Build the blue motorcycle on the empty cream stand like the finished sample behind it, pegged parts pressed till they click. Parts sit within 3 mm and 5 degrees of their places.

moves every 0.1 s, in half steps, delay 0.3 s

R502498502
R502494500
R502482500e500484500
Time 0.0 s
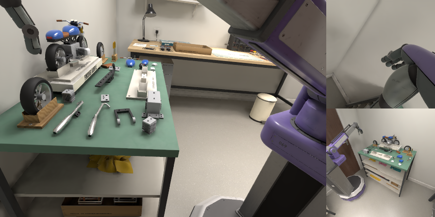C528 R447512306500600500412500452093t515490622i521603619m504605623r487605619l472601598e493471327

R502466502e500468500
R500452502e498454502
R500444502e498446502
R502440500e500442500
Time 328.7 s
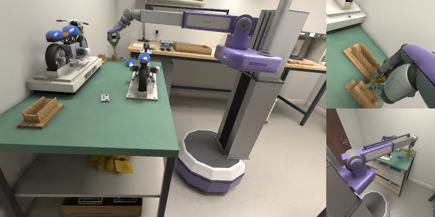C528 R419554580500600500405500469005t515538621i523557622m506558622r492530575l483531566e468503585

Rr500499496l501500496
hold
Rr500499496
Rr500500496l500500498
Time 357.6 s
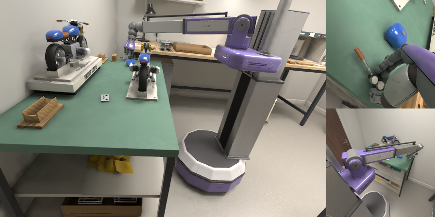C528 R446579596481597515509517402029t515526621i523569623m506570623r491531578l482532570e472521605

Rt500504500i500494499m500495500
Rt500501500i500499500m500494500
Ri500501500
Rt501505499i499500500m500499499
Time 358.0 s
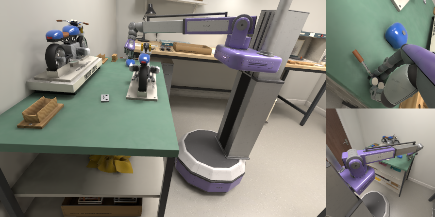C528 R446579596481597515509517402021t515528622i523564623m506565623r491531578l482532570e472521605

Rt501511497i499496499m500498498r501499497l501500499
Rt501514496i499495499m500496498r501499496l502499496
Rt500510497i500496499m500495498
Rt501510497i500495499m500494498r500499496l502499496
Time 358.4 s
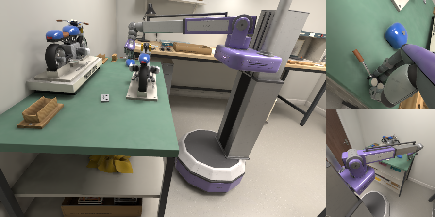C528 R446579596481597515509517402019t515528623i523563623m506562624r491531578l482532570e472521605

Rr500499496l501499496
R502486498502502500500r500499496l501499496
R502466492502504500500r500499496l501499496
R501450474502512500500r500499496l501500497
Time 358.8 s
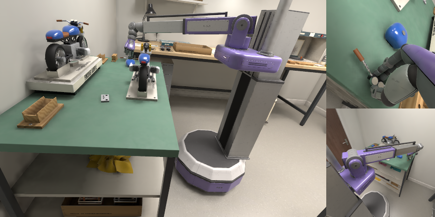C528 R446579596481597515509517402017t515531622i524563623m506563623r492530575l483531566e472521605

R498440448502526500500
R491440420504540500500m499494497r500499496l500500498
R482448399506548500500
R471458381508552498500r500499496l500501498
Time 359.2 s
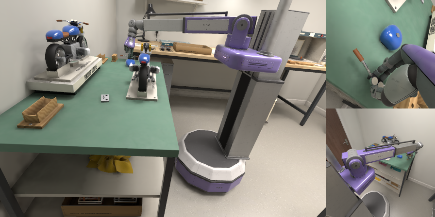C528 R446573594482597517505518402017t515531622i524563623m507563623r492529570l484530561e473516602

R463472375508554496500t501511496i499494498r500500496
R457482374510556496500t501513495i499493498m500493497
R455492374510554496500t501514495m500492497
R455498380510552494500r500501498
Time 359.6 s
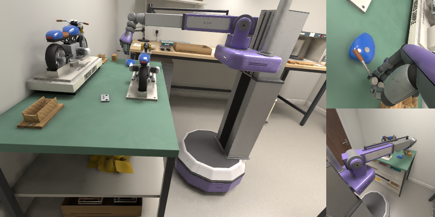C528 R443563574490596526474523406017t515531622i524563623m506562623r492528567l484530558e475506581

R457500390510548494500
R464500411508540496500r499501498
R475502435506528498500
R486500463504516500500
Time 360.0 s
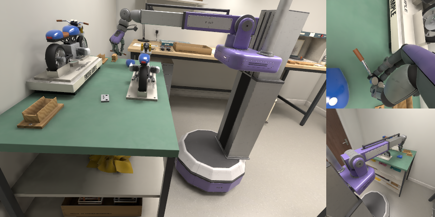C528 R434561549506594534442531425016t515531622i524562623m506562622r492528565l484531557e469503552

R495498484t500509497i499495499m499494498r500500498
R502498498500502500500
R502498502498500500500
Rm500494498
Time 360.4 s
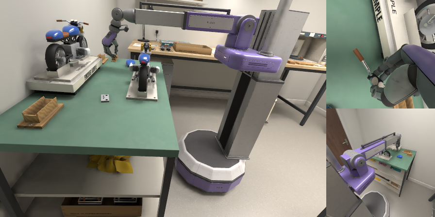C528 R428561534516592536428536441016t515531622i524562623m506562623r492529565l483531557e463504535

hold
hold
hold
R502498504
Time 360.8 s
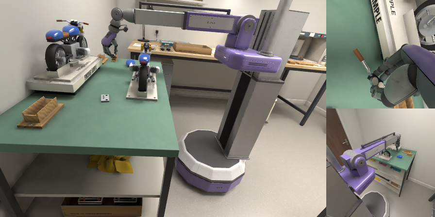C528 R428561533517592536428536441017t515531622i524562623m506562623r492529565l483531557e463503535

R504498504
R504498504
hold
hold
hold
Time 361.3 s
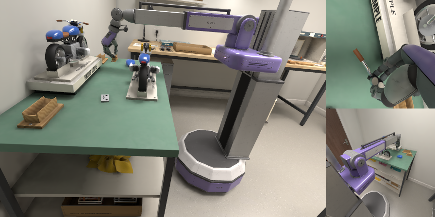C528 R428561534517592536428536441017t515531622i524562623m506562623r492529565l483531557e463504535

B499502500
B498509500
B495520500
B492530500
B490539500
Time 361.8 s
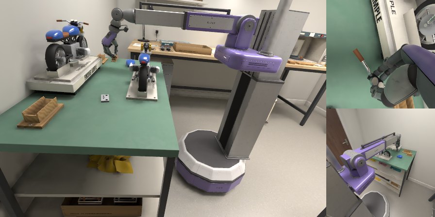C528 R429562534517592536428536441017t515531622i524562623m506562623r492529565l483531557e463504535

B488547500
B486554501
B484558501
B484561500
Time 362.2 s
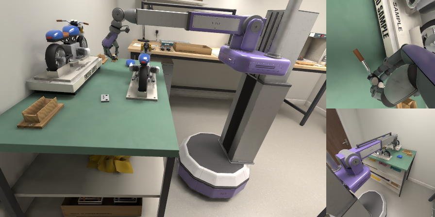C528 R433561520517592535428536441017t515531622i524562623m506562623r492529565l483531557e467503524

B484562500
B484562500
B484560500
B485555501
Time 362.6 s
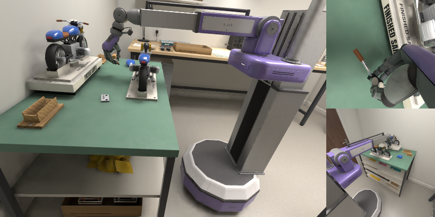C528 R441561494517592536428536441017t515531622i524562623m506562623r492529565l483531557e475503499

B487549501
B489542500
B491534500
B494524500
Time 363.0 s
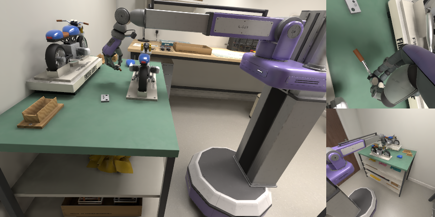C528 R450561468516592536428536441017t515531622i524562623m506562623r492529565l483531557e483504473

B497514500
hold
hold
hold
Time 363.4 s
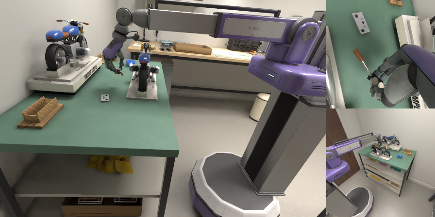C528 R454561456516592536428536441017t515531622i524562623m506562623r492529565l483531557e488504458

hold
R499498474498508504500
R496500448496516510500t501509498m500494497
R491504416493526514500
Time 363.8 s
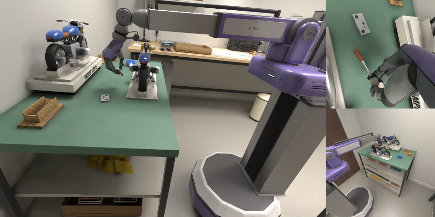C528 R454561455517592536428536441017t515531622i524562623m506562623r492529565l483531557e488504457

R488510396491530518500
R485516388491534518500
R486522392491534516500t501512497i499494499m499493498
R488528406491530514500t501514496m499493497
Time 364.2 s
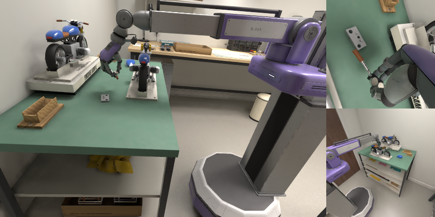C528 R452563442514594530418529450017t515530622i523562623m506562622r492529565l483531557e490505449

R491532428492524512500t501514495i499493498m499492497
R494532462496514508500
R500530488
R502520500t500509498i499495499m500494498
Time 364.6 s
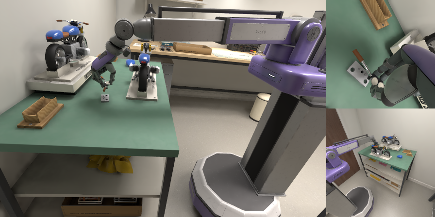C528 R449568421510597522407517469016t515531622i523562623m506562622r492529565l483531557e493511429

hold
hold
Rt501510497
hold
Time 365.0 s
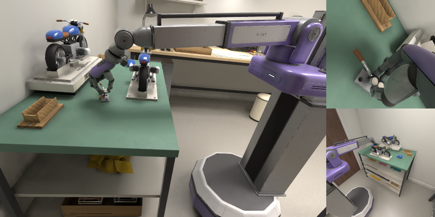C528 R448574418509597521405514472017t515530622i523562623m506562623r492529565l483531557e494517424

R502498502498500500500
R500500502496502500500
R500502502496502500500
R500504502
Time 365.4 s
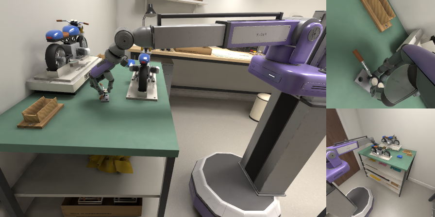C528 R448574418509597521405514472017t515530622i523562623m506562623r492529565l483531557e494517424

R502506502
R502506502
R502506502
R502506502
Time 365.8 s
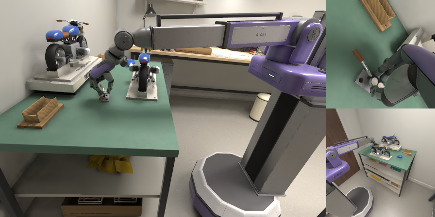C528 R448575418509598518405514473017t515530622i523562623m506562623r492529565l483531557e493518425

R502504502
hold
hold
Rt500505499i500498500m500497499r500500499l500500501
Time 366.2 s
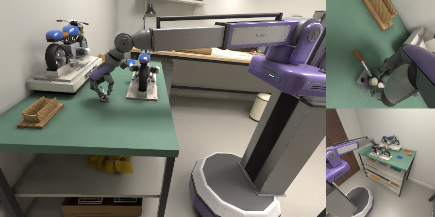C528 R448577418509598519405514473017t515530622i523562623m506562623r492529565l483531557e493519425

Rt500500501i500499500m500499500r500500499l499500500
Rt500499500i500501500m500501500r499500500l501500500
Rr499500500l501500500
Rt500499499i500502500m500502500r500500501l501500500
Ri500502500r501500500
R502498502t500495500i500505500m500505500l500500501
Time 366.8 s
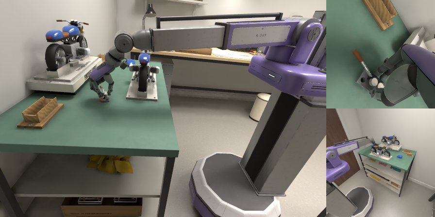C528 R448577418509598519405514473019t515528623i523562623m506562623r492529565l483531557e493520425

Rt500495500i500506500m500507500r500500504l499501505
Rt500496500i500506500r499499506l500500505
Rt501499500r499502509l500501509
Rr499502508l500501507
hold
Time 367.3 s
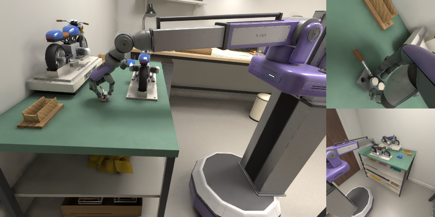C528 R448577418509598519405514473029t514524622i523568623m506569623r493529567l483531559e493520425

R500488500
R500474498r500501502l500501502
R500466496498506502500t500498500i501503500m500503500l500500504
R502470496498516504500t500495500i501506500m500506500
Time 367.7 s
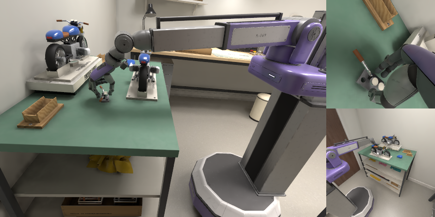C528 R448577418509598519405514473032t515524622i523571623m506571623r492530576l482532567e493520425

R504478496498524506500t500491500i500509500m500509500
R506486498498530506500t500490500i500509500m500509500
R506492500498534506500
R508494500498538506500
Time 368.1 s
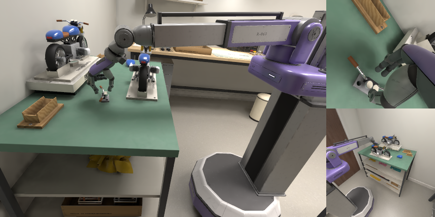C528 R448571416508598517403512480039t515521622i524575623m506575623r492531578l482532570e494516423

R508492498498540508500
R510492498498544508500m500501500
R510492498498546506500
R510494496498544506500
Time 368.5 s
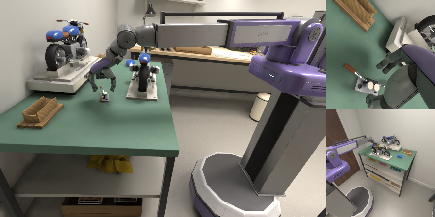C528 R449570416508599513400507505054t515513622i524582623m506582623r492531578l482532570e496515419

R512494494500544504500
R512496496502542504500
R512498494504540502500
R514502493506540500500
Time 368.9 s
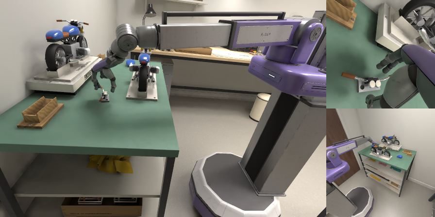C528 R450569415507599510407503536055t515512622i524582623m506583623r492531578l482532570e498515412

R514506491506534498500
R512512492506526496500
R508516496506516496500
R504522500
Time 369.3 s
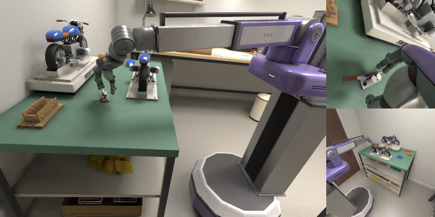C528 R453570413509599511421500561055t515512622i524582623m506583623r492531578l482532570e497516403

R502522502
R502522502
R502524500
R502528500m501501501
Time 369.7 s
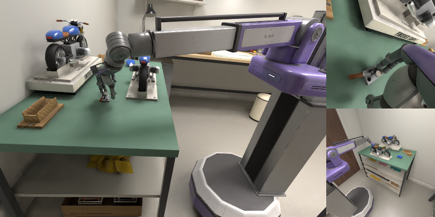C528 R454574412512598513427500569055t515512622i524582623m506582623r492531578l482532570e494519398

R500530500
hold
Ri500501500m503504504
hold
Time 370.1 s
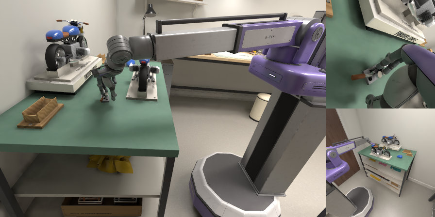C528 R454575412510598515427497569054t515512622i524582623m505580621r492531578l482532570e494522398

hold
R500528500m504505504
R500530500m504506504
hold
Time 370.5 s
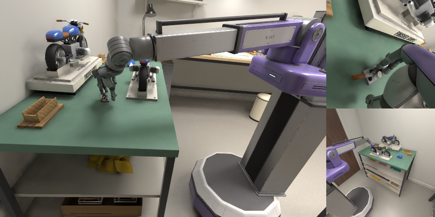C528 R454575412510598516427496569054t515512622i524582623m505580621r492531578l482532570e495522397

Rm504507504
Rm505507504
Rm505508504
hold
R498524498m505509503
R498508498
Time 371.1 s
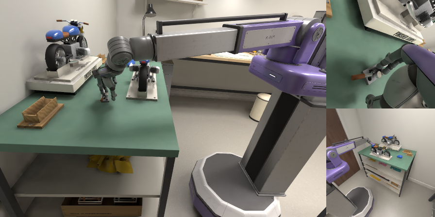C528 R454575412509598516428495569054t515512622i524583623m505580622r492531578l482532570e495523397

R498492500
R500478504492496496500m503507502
R500472506492490500500t500504500i500499500m498493499
R502474510490480504500t500508500i500495500m496500498
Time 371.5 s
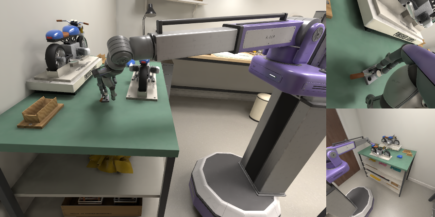C528 R454574412510598516428496569056t515512622i524583623m507583624r492531578l482532570e495522397

R500482512490472506500t500511500i500492500m497502497
R501488514490468504500i500491500m498502498
R500492512490464500500i500491500m499496499
R502494510492460498500m500491500
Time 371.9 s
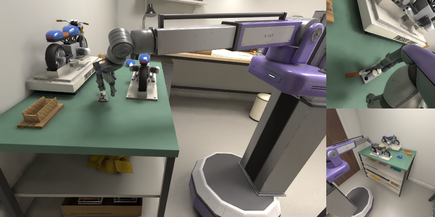C528 R454570412509599512423499564052t515515622i524582623m508584625r492531578l482532570e497517401

R502496510492460498500t500502500m500489500
R500498512492460500500m500488500
R500498512492458502500t500500499i500499500m500499500
R502498512494458502500t500506498i499497499m500499499r500499498l500500499
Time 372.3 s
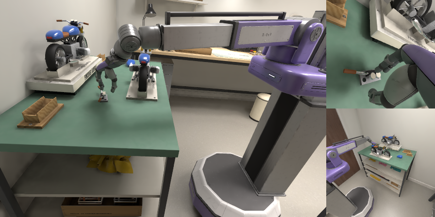C528 R453569414506600507409502542039t515524622i524571623m506583623r492531578l482532570e501515410

R502498510494458504500t499500500i500501500m500498500r499500500l500500501
R502500510494460506500t500501500i500500499m500498500l500500501
R502502512496460506500t500504499i500498500m500496500r500500498l501500499
R503502514496462504500t500499500i500501500m500496500r500500499l500501501
